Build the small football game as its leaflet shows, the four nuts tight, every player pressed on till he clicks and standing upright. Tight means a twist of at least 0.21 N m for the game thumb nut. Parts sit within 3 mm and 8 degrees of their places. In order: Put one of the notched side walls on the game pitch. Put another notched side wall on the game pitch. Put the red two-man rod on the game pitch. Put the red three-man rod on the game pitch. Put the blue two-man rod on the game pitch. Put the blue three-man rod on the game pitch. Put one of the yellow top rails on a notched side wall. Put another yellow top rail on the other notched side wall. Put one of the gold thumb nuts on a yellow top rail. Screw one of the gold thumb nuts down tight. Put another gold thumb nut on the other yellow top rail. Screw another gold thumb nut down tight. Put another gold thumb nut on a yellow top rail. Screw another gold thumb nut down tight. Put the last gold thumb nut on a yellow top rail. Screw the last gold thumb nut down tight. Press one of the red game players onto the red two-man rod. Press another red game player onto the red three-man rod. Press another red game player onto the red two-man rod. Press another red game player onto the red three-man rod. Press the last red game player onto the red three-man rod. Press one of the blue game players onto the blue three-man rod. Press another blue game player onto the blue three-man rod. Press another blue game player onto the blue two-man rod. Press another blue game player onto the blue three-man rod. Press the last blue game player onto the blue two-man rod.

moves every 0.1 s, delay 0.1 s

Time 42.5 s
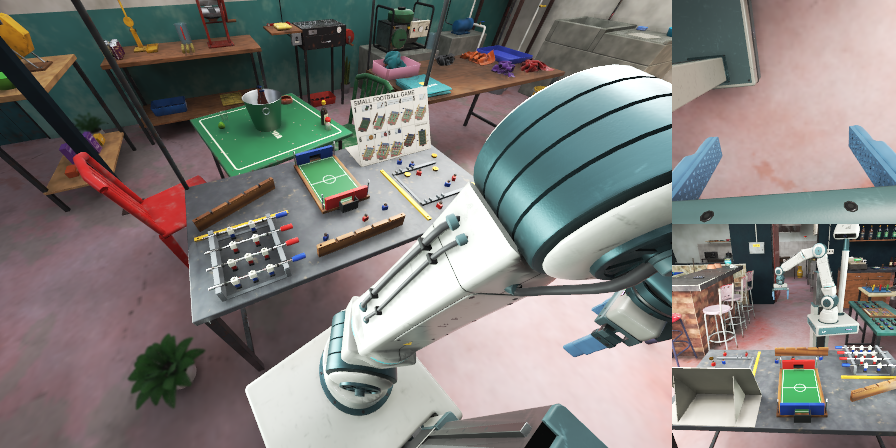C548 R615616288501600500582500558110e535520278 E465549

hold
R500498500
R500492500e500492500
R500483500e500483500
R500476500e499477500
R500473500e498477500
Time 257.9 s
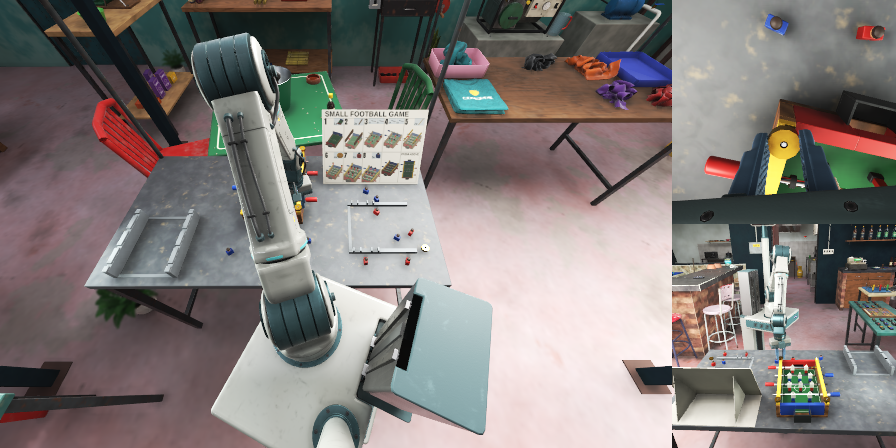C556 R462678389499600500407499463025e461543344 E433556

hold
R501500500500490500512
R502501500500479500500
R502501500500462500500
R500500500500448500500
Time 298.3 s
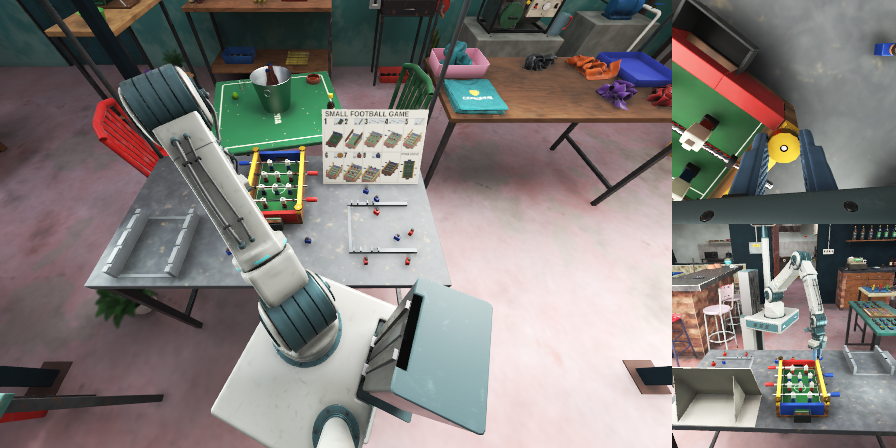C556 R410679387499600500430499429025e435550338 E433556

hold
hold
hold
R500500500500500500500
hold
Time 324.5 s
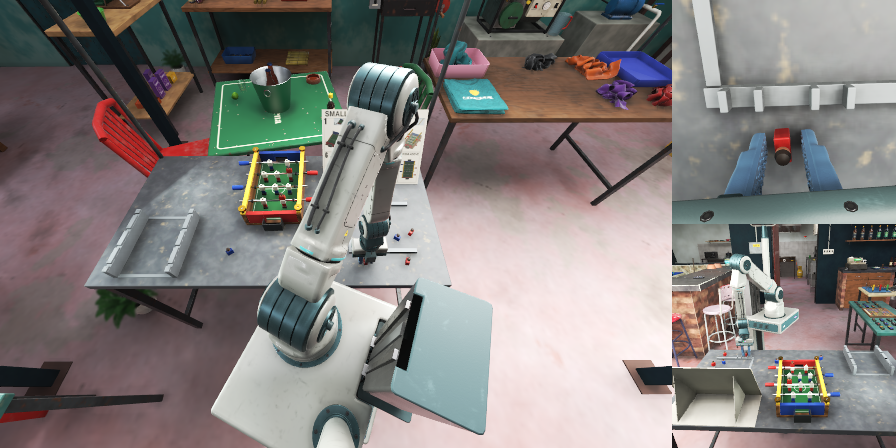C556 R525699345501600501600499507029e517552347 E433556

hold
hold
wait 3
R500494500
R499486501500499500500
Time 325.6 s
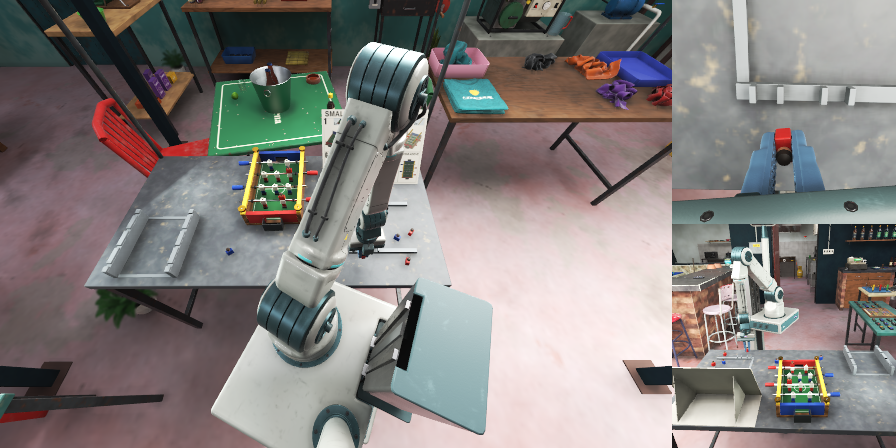C556 R521687348501600500599499514013e516543338 E433556

R448455530500476500500e489472467
R445458532500475500500
R444467533500475501500
R443479534500474501500
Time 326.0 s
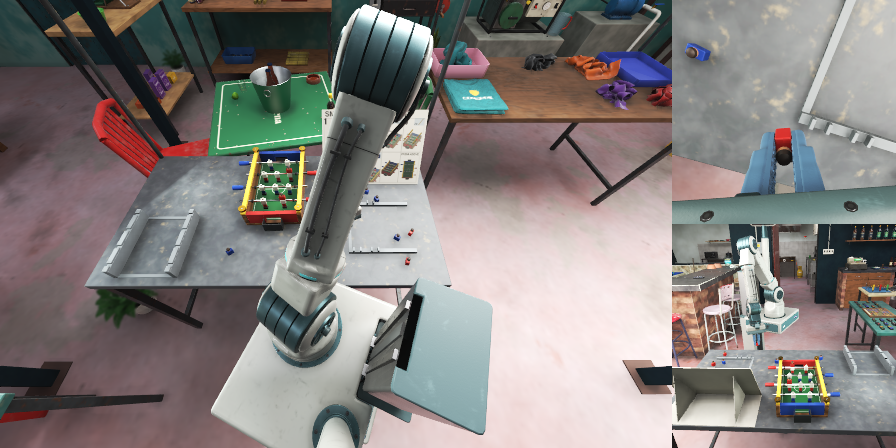C556 R500669360502600501589498546013e510531325 E433556

R442490535500474501500
R443497535500474501500e489514527
R443500534500474501500e489518531
R443500534500474500500e487520532
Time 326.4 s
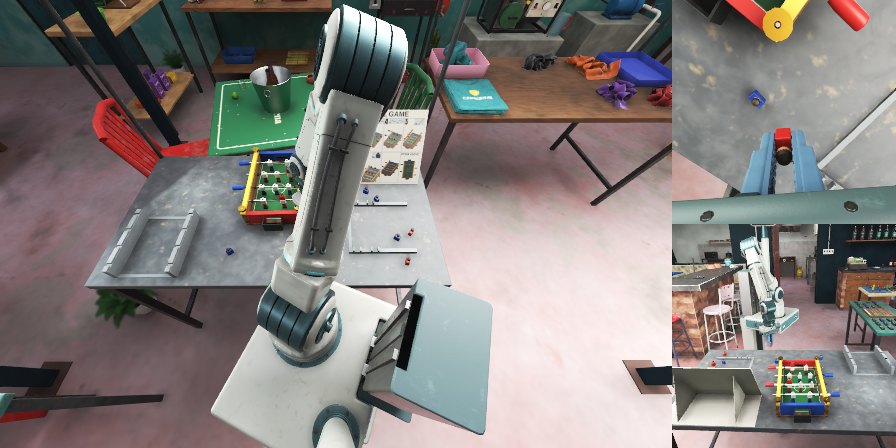C556 R476665374501600501567499574013e505533331 E433556

R443500534500475500500
R443501534500475500500
R443501534500475501500
R443503533501474501500e479530532
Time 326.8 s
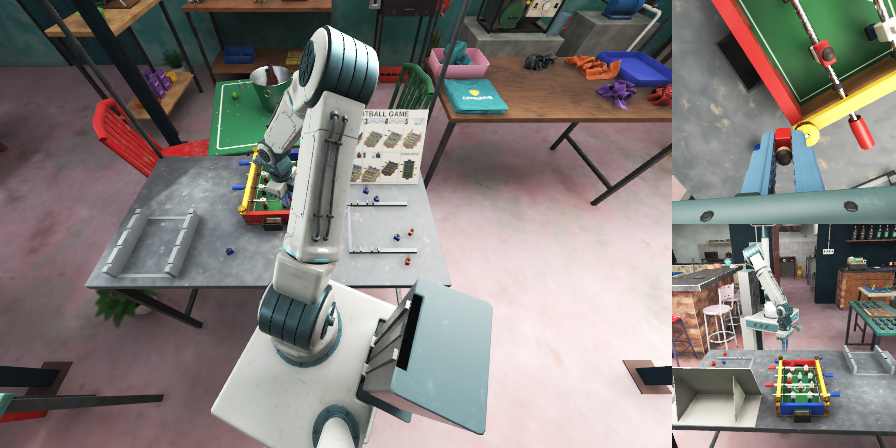C556 R453666387501600500536500593013e498542344 E433556

R445512532501475501500e477535534
R450520530501477500500e474539533
R462522523501483500500e477534526
R475517515501489500500
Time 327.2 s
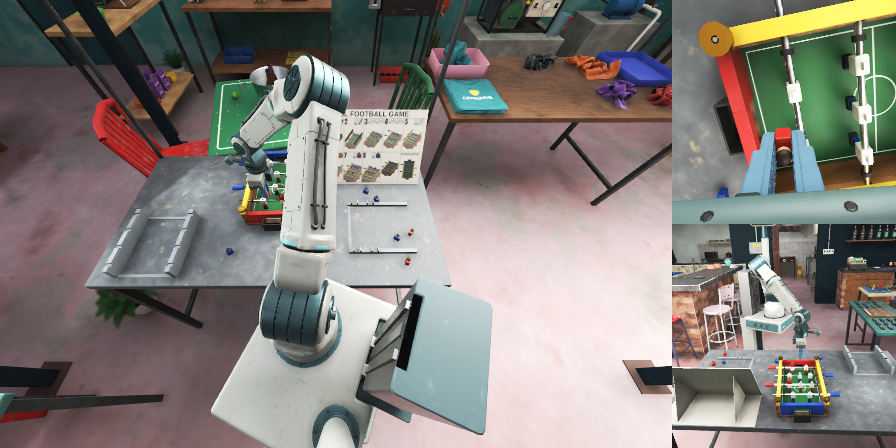C556 R431671399500600500504500600013e489555357 E433556

R489509507
hold
hold
R501499500500500500500
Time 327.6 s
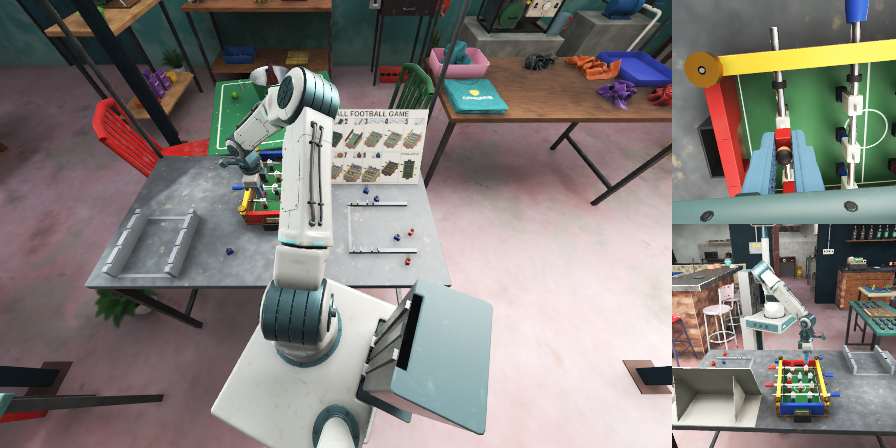C556 R427675402500600501497499600013e484562362 E433556

hold
R500500500
R500501499
R499503499
R498505500
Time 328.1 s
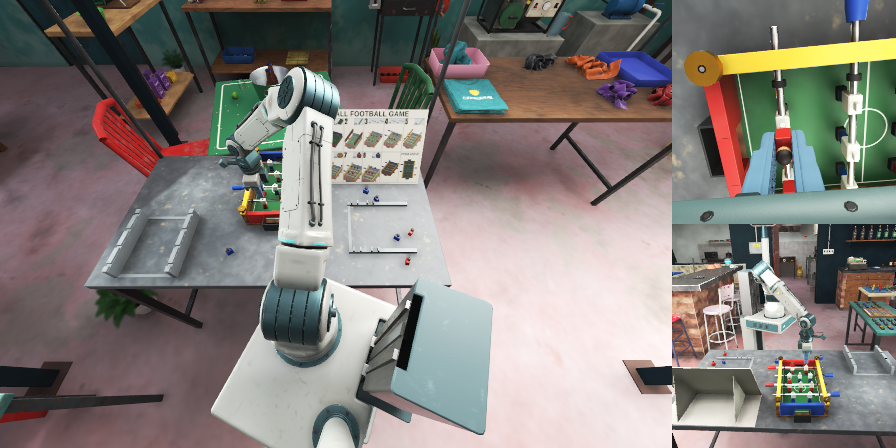C556 R427674402500600501497499600013e485562362 E433556

R498506500
R499505500
R499504500
R499505500
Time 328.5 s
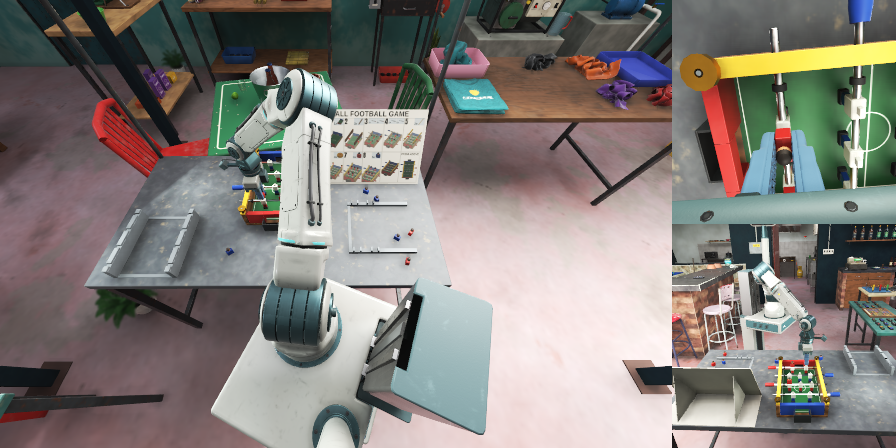C556 R426677402500600501497499600013e484563362 E433556

R500506500
R500506500
R500506500
R500506500
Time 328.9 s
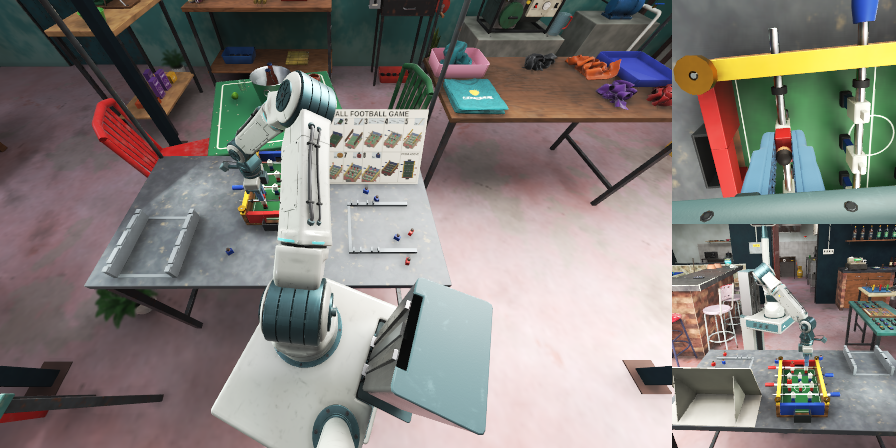C556 R426679402500600501497499600013e483564363 E433556

R501506500
R501505500
hold
hold
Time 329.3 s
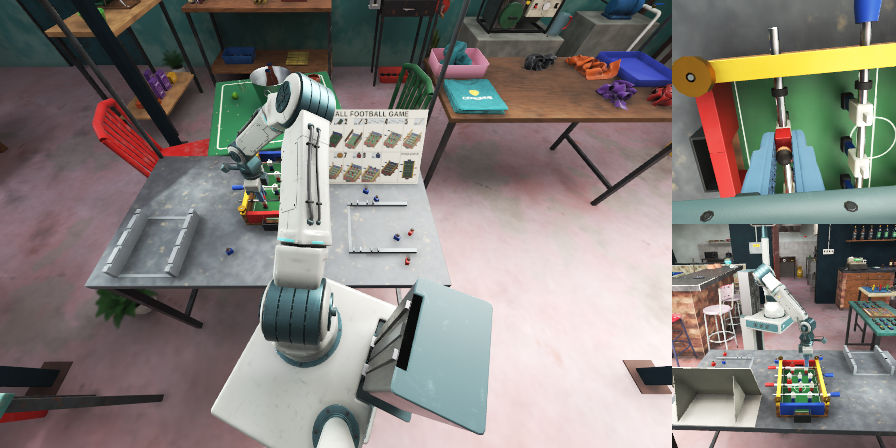C556 R426680402500600501497499600013e483565364 E433556

R500503500500500500513
R500500500
R500493500
R501484500
R502474500
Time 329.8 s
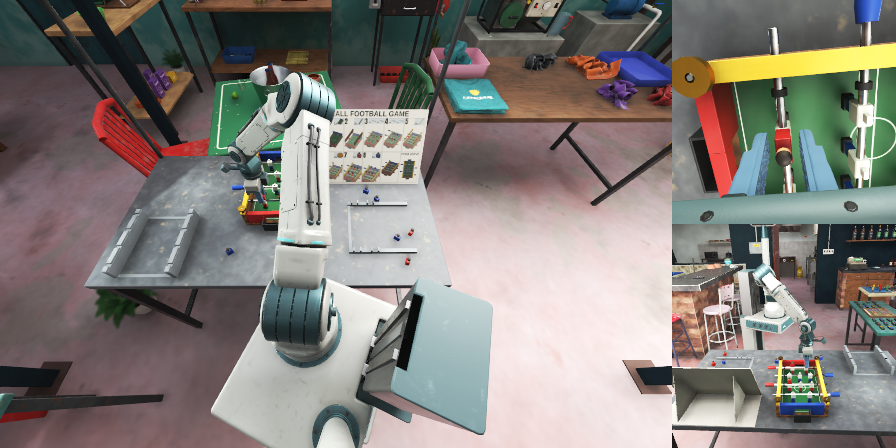C556 R426679402500600501497499600026e483564363 E433556

R504467499e510483490
R514469497500502500500
R529478494499504500500
R546489491499506500500
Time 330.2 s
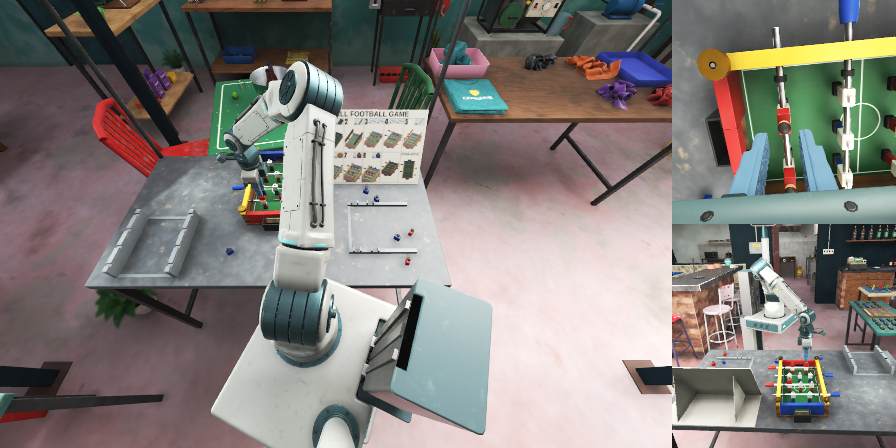C556 R429668402500600501498499600026e487558359 E433556

R557496489500508500514
R564499487500509500500e537483478
R566500487500509500500e538486477
R566500487499509500500e537487476
